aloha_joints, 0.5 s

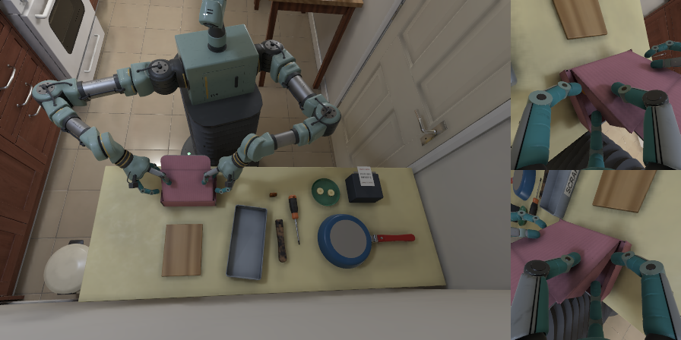R joints 87 94 -82 129 -91 63 -45, 386 -330 116, 41 51 -76, -37 -66 -65, 54, tips 0 -35 147, 29 17 146, -32 18 147. L joints 95 15 -92 106 -105 55 -14, 440 -151 116, 5 -65 -76, -6 -76 65, 53, tips 0 35 146, 29 -17 146, -32 -17 147. Torso joints 302. Base. Camera 805 -213 1079, -35 22 -91, 34 94 10
[1.655, 0.264, -1.612, 1.851, -1.827, 0.952, -0.253, 0.37, 0.000, 0.035, 0.146, 0.029, -0.017, 0.146, -0.032, -0.017, 0.147, 1.510, 1.649, -1.438, 2.258, -1.591, 1.104, -0.782, 0.38, 0.000, -0.035, 0.147, 0.029, 0.017, 0.146, -0.032, 0.018, 0.147, 0.302, 0.000, 0.000, 0.000]

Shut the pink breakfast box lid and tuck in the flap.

[1.719, 0.196, -1.683, 1.773, -1.742, 1.074, -0.438, 0.36, 0.000, 0.034, 0.146, 0.029, -0.017, 0.146, -0.030, -0.016, 0.147, 1.486, 1.564, -1.428, 2.020, -1.453, 1.289, -1.073, 0.31, 0.000, -0.031, 0.145, 0.023, 0.013, 0.144, -0.024, 0.013, 0.144, 0.302, 0.000, 0.000, 0.000]
